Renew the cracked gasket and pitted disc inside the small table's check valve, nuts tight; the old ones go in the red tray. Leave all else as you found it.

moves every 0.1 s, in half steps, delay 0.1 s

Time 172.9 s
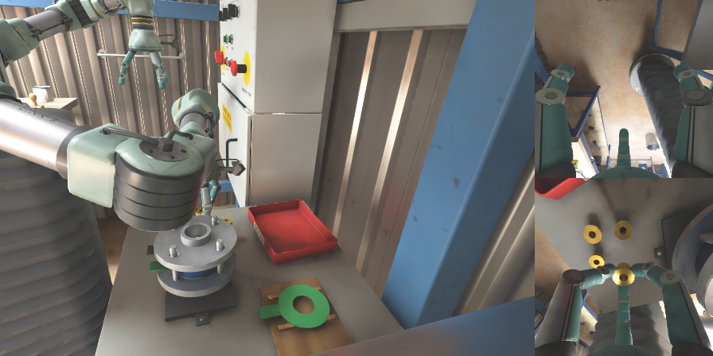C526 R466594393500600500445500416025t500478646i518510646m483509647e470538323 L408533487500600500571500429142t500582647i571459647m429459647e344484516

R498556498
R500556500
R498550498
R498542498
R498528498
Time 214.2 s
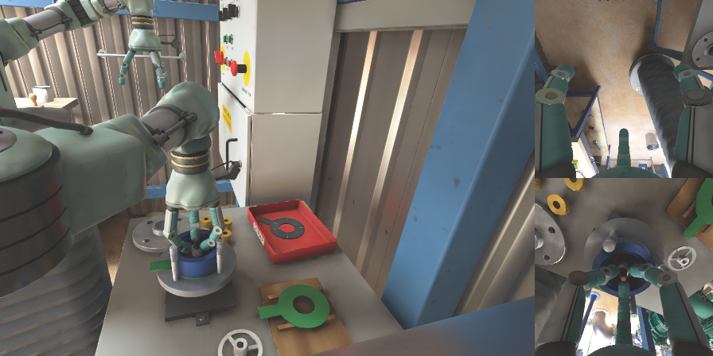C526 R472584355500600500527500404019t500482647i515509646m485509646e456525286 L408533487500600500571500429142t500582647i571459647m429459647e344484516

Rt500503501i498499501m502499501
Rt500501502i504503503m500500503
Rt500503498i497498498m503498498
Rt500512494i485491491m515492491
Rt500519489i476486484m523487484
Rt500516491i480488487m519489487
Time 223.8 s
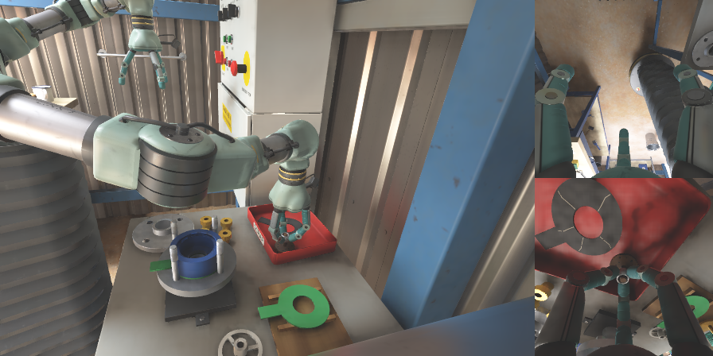C526 R518604387500600500527500404014t500484646i512507646m486508646e472537334 L408533487500600500571500429142t500582647i571459647m429459647e344484516

hold
R498490498e500506508
R498482498
R498470498
R498460498
R498452500
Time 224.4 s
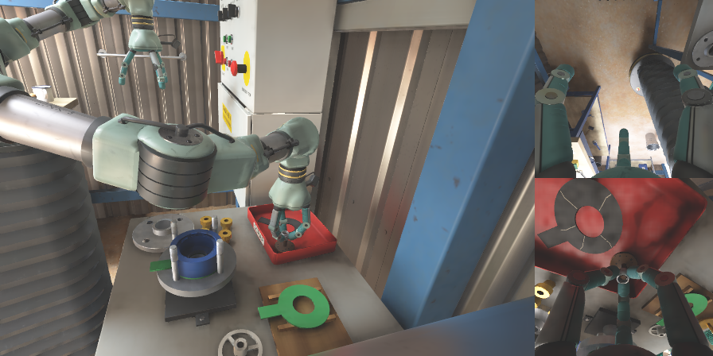C526 R518602387500600500527500404014t500484646i512507646m486508646e472537333 L408533487500600500571500429142t500582647i571459647m429459647e344484516

R498448498
R499448484
R502454463
R507470427
R511486397
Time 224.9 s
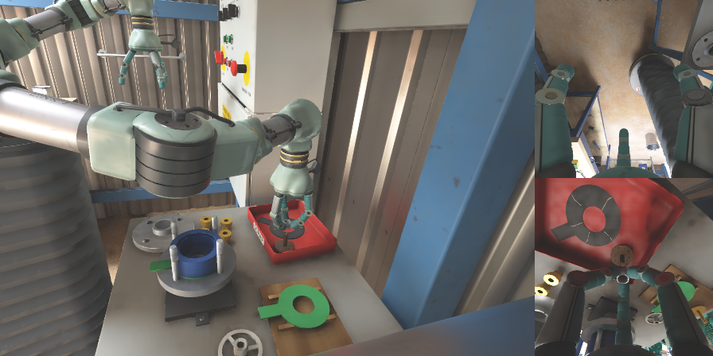C526 R518593385500600500527500404014t500484646i512507646m486508646e473531330 L408533487500600500571500429142t500582647i571459647m429459647e344484516

R516496374
R518502363
R517502359
R517502359
R517502359
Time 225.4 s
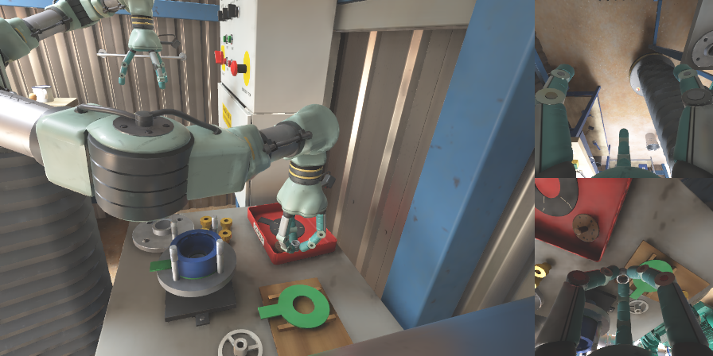C526 R521592362500600500527500404014t500484646i512507646m486508646e469529313 L408533487500600500571500429142t500582647i571459647m429459647e344484516

R517502359i492494495m508493495
R516502357
R517502359
R514502368
R513502381
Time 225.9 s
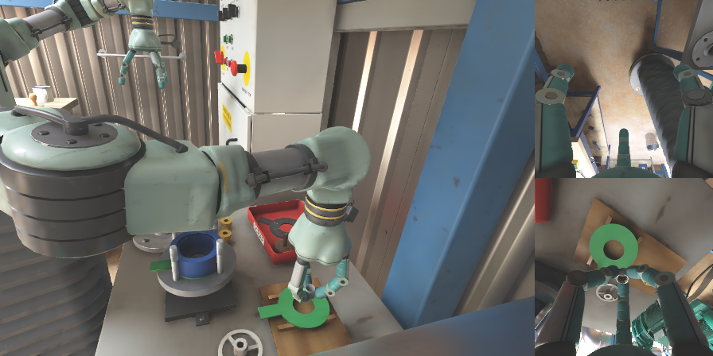C526 R525593333500600500527500404014t500484646i512506646m486507645e463527298 L408533487500600500571500429142t500582647i571459647m429459647e344484516

R510500404
R507500427
R503498456
hold
hold
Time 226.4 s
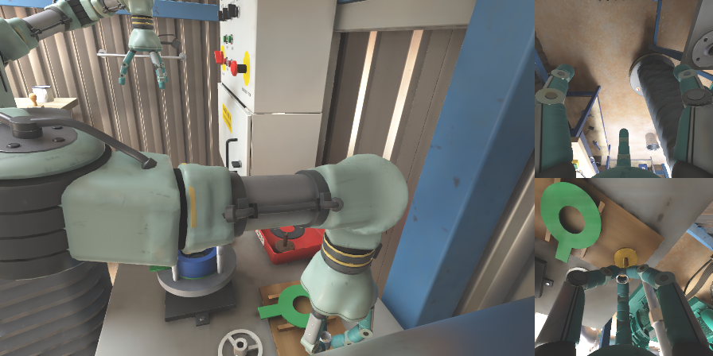C526 R527594314500600500527500404014t500483646i512506646m486507645e460526293 L408533487500600500571500429142t500582647i571459647m429459647e344484516

hold
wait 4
R496494501
hold
hold
R496496501
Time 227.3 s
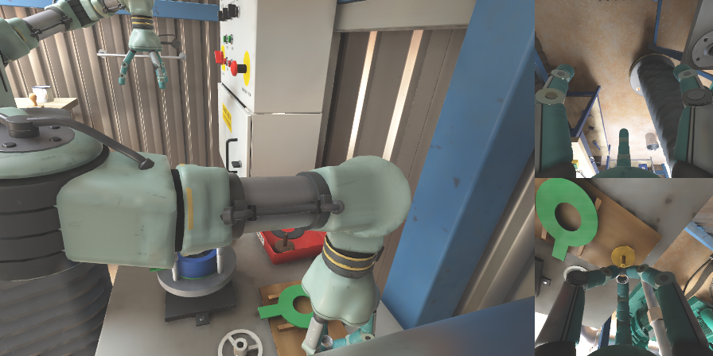C526 R527594313500600500527500404014t500483646i512506646m486507645e460526293 L408533487500600500571500429142t500582647i571459647m429459647e344484516

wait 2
R498504502
R503512503
R503520505t500508497i493495496
R501526504
R498530502
R496530501
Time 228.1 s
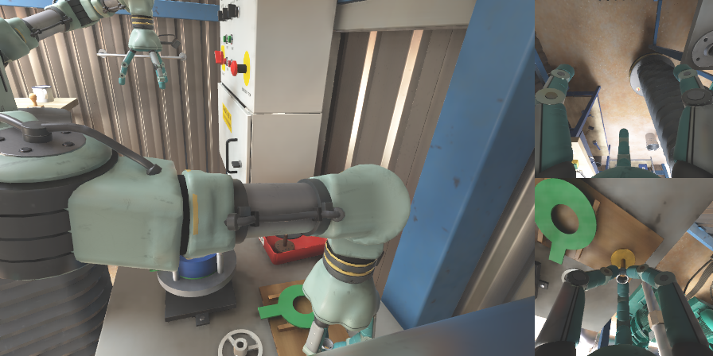C526 R528597314500600500527500404014t500483646i512506646m486507645e461527294 L408533487500600500571500429142t500582647i571459647m429459647e344484516

R496532501
R496532501
R496530501
R496528501
R496518501
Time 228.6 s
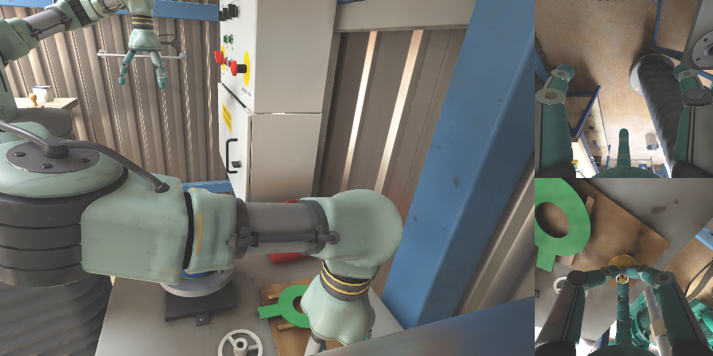C526 R528604314500600500527500404014t500483646i512506646m486507645e461530295 L408533487500600500571500429142t500582647i571459647m429459647e344484516

hold
hold
R498498500
hold
hold
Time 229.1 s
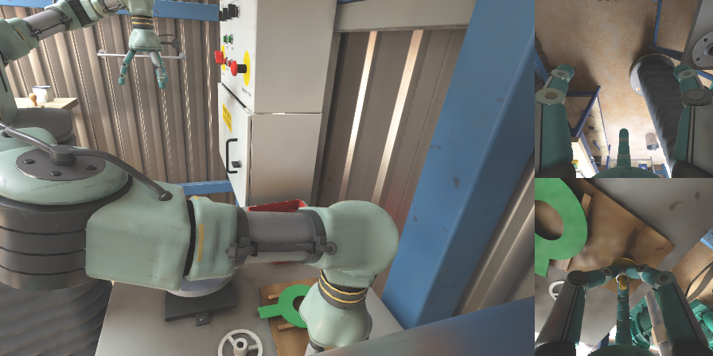C526 R528607314500600500527500404014t500483646i512506646m486507645e461532296 L408533487500600500571500429142t500582647i571459647m429459647e344484516

hold
Rt500504498i496498498m504497498
Rt500501500i499500500m501500500
Rt500498500i501501500m499501500
Rt500497500i502501500m498501500
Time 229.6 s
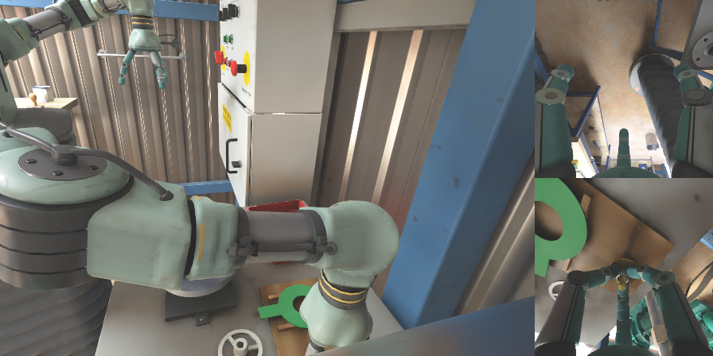C526 R528607314500600500527500404015t500483646i513507646m486507646e461532296 L408533487500600500571500429142t500582647i571459647m429459647e344484516

Rt500497500i503501500m497501500
Ri502501500
Ri503502500
Rt500499500i503502500m499501500
Rm499502500
hold
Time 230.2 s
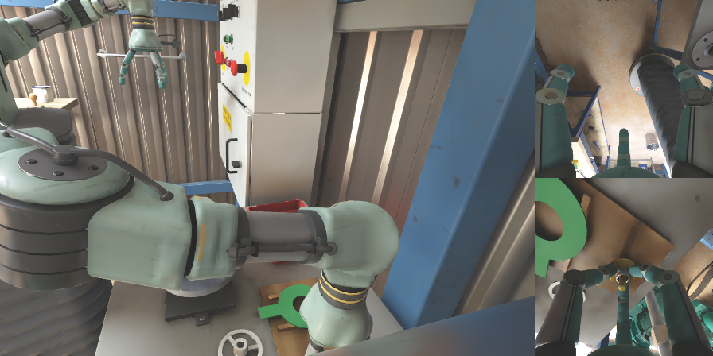C526 R528607314500600500527500404023t500479646i517509646m483509646e461532296 L408533487500600500571500429142t500582647i571459647m429459647e344484516

R496490501i501501500
R496484499
R494476499
R494472499
R494474501
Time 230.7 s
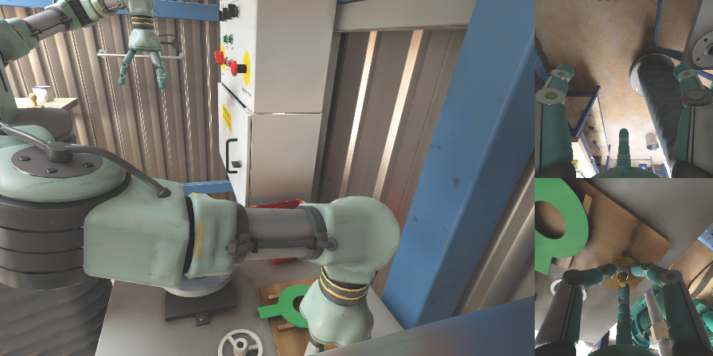C526 R528605314500600500527500404026t500479646i518510646m482511646e461531296 L408533487500600500571500429142t500582647i571459647m429459647e344484516

hold
hold
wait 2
Rt500504500i497499500m502498500
R496496501t500510500i491495500m509495500
Rt500505498i494497498m506497498
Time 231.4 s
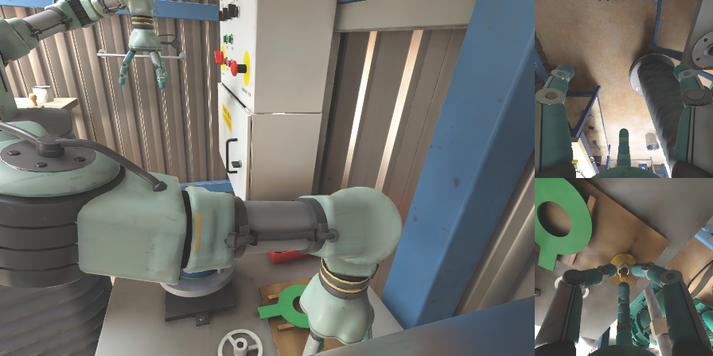C526 R528603314500600500527500404025t500480646i518510646m482510646e461530295 L408533487500600500571500429142t500582647i571459647m429459647e344484516

Rt500502500i499499500m501499500
Rt500502500i498499500m502499500
Rt500508497i491495496m509495496
Rt500501501i499500501m501500501
Rt500501499i499499499m501499499
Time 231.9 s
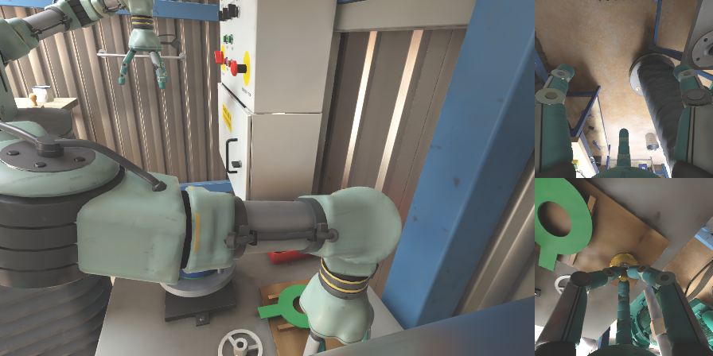C526 R528603314500600500527500404009t500488646i511506645m489506645e461530295 L408533487500600500571500429142t500582647i571459647m429459647e344484516

Rt500508496i490494494m510494494
Rt500516491i480488486m520488486
Rt500518490i478487484m522487484
R496494501t500517490i479488485m521488485
R496492501m521489485
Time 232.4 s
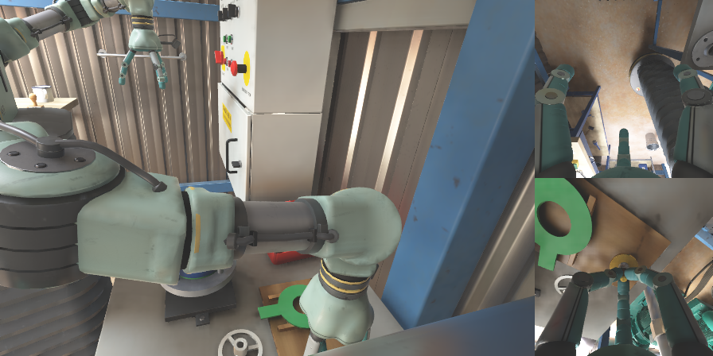C526 R528603314500600500527500404004t500490645i508505644m491504644e461530295 L408533487500600500571500429142t500582647i571459647m429459647e344484516

R496486501i481488485
R498482500
R498478500
R498476500
R496478501
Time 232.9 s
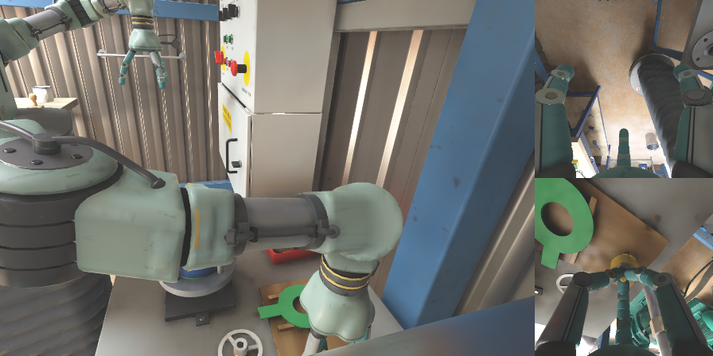C526 R528601314500600500527500404004t500490645i508505644m491504644e461529294 L408533487500600500571500429142t500582647i571459647m429459647e344484516

hold
hold
hold
hold
R498488500
R496480501
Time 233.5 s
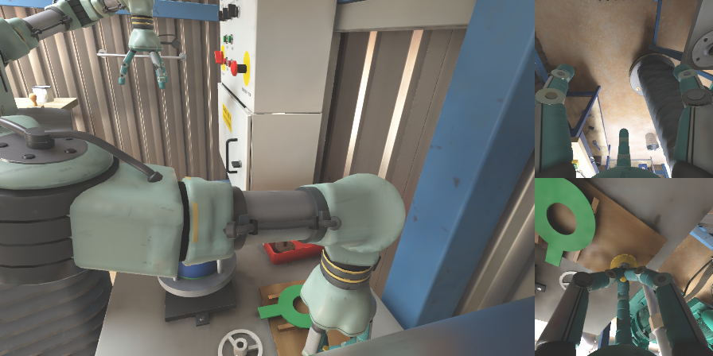C526 R528599314500600500527500404004t500490645i508505644m491504644e461528294 L408533487500600500571500429142t500582647i571459647m429459647e344484516

R494468501
R489460504
R473448518
R454438532
R434428545
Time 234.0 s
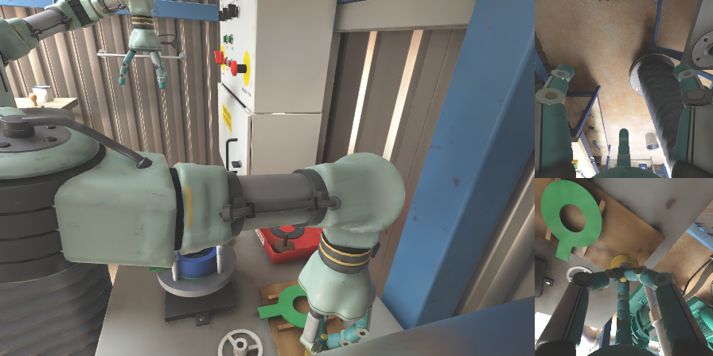C526 R526592315500600500527500404004t500490645i508505644m491504644e460525292 L408533487500600500571500429142t500582647i571459647m429459647e344484516

R420420556
R415416559i482487486m522490485
R411414562
R411414562
R411414562
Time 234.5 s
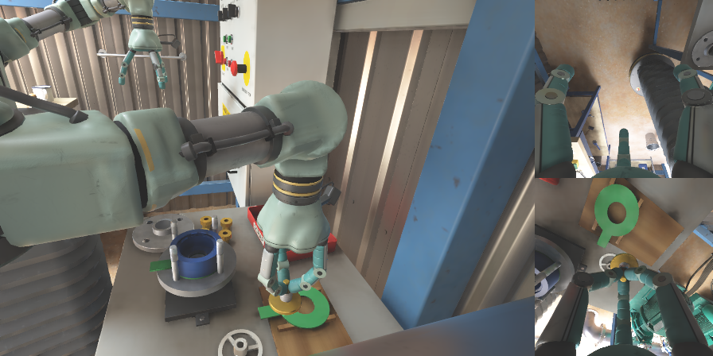C526 R511577327500600500527500404004t500490645i508505644m491505644e455519284 L408533487500600500571500429142t500582647i571459647m429459647e344484516

R411416562
R408424565
R400442569
R395462574
R392480577
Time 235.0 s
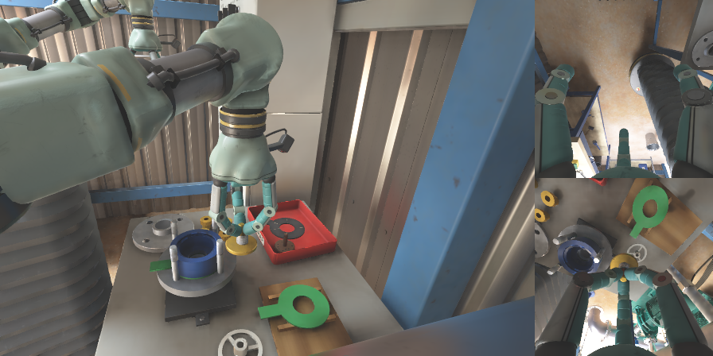C526 R492563340500600500527500404004t500490645i508505644m491505644e453516282 L408533487500600500571500429142t500582647i571459647m429459647e344484516

R393494574
R407516563
R427536549
R452546533
R473546518
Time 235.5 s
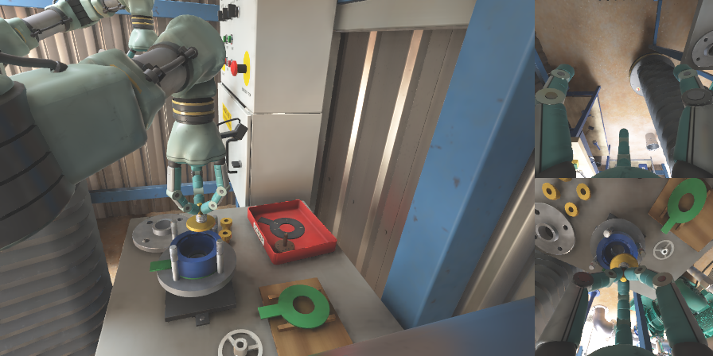C526 R474565353500600499527499404003t500490645i508505644m491505644e456517286 L408533487500600500571500429142t500582647i571459647m429459647e344484516

R487530507
hold
R496502501
hold
hold
R496506501
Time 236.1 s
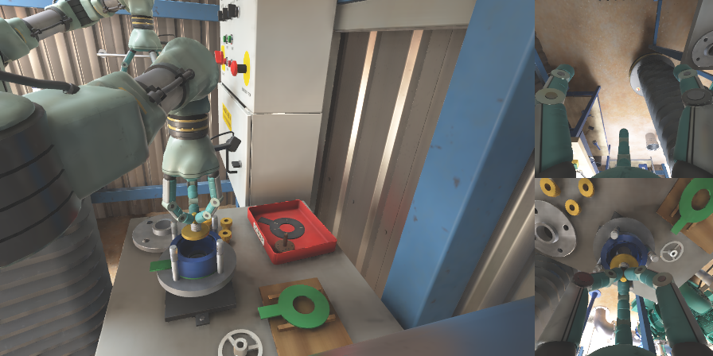C526 R472570355500600500527500404003t500490645i508505644m491505644e457520287 L408533487500600500571500429142t500582647i571459647m429459647e344484516

R498516500
R498526500
R498530500
R496532501
R496532501
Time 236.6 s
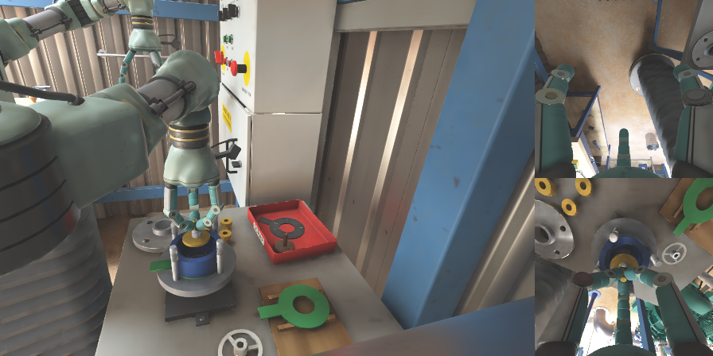C526 R472575355500600500527500404003t500490645i508505644m491505644e457521287 L408533487500600500571500429142t500582647i571459647m429459647e344484516

R496532501
R498532500
R498532500
R498530500t500517489m521491485
R498520498
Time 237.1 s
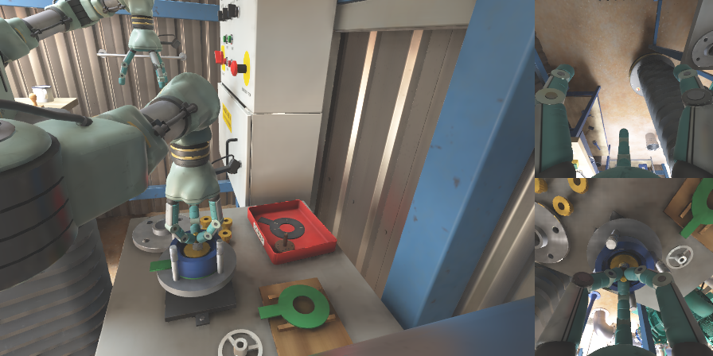C526 R472582355500600500527500404003t500490645i508505644m491505644e456524286 L408533487500600500571500429142t500582647i571459647m429459647e344484516

hold
hold
hold
hold
Rt500509495i490493494m511495493
Rt500499500i499500500m501500500
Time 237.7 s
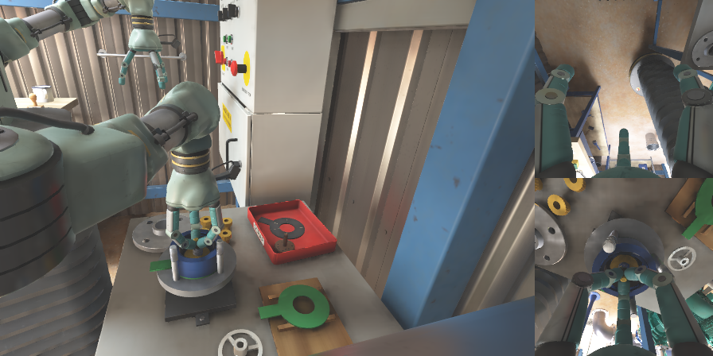C526 R472584355500600500527500404003t500490644i508505644m491505644e456525286 L408533487500600500571500429142t500582647i571459647m429459647e344484516

Rt500498500i501501500m499501500
Rt500498500i502501500m498501500
Rt500497499i503501499m497502499
R498498500t500491500i508504500m493504500
Rt500491501i508505501m492505501
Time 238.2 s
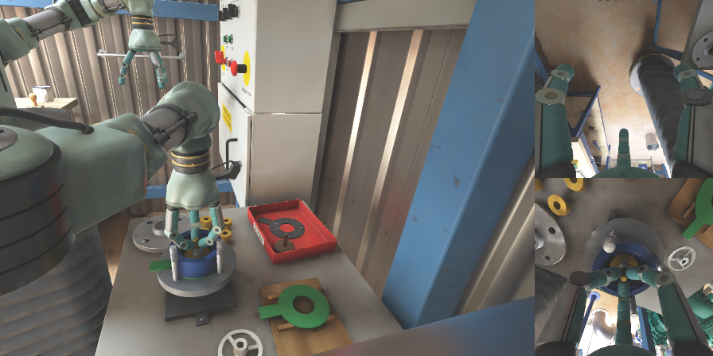C526 R472584355500600500527500404011t500486644i511507644m488507644e456525286 L408533487500600500571500429142t500582647i571459647m429459647e344484516

Rt500492502i507504502m493504502
Ri504503502
Rm497501501
Ri502501501m498501501
Rt500499500
R496492501i501500500
R496486501
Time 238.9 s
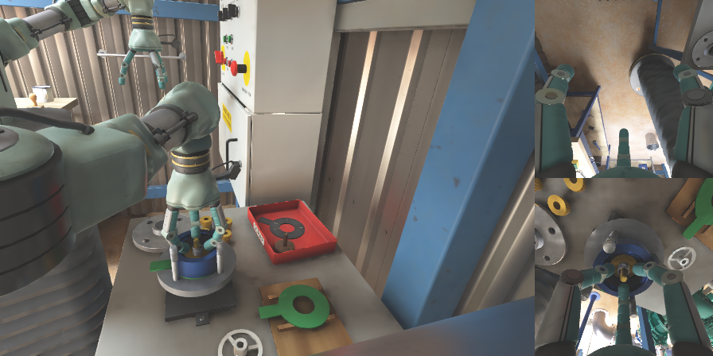C526 R472584355500600500527500404031t500477646i520512647m479512647e456525286 L408533487500600500571500429142t500582647i571459647m429459647e344484516

R498476500
R498466500
R498454500
R498442500
R498434498
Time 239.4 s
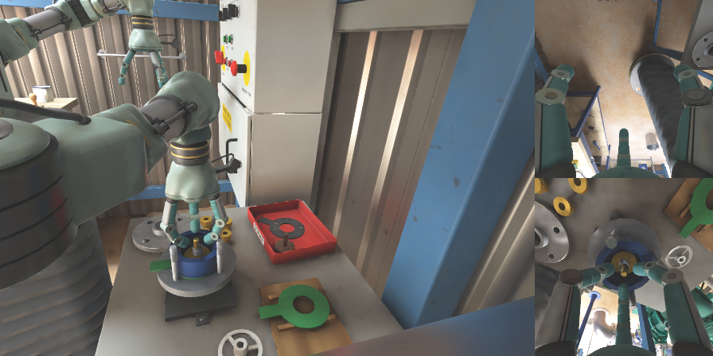C526 R472580355500600500527500404031t500476646i521512647m479512647e456523286 L408533487500600500571500429142t500582647i571459647m429459647e344484516

R496430499
R502436491500502500500
R512448479500506500500
R532470456500514500500
R548494430500522500500
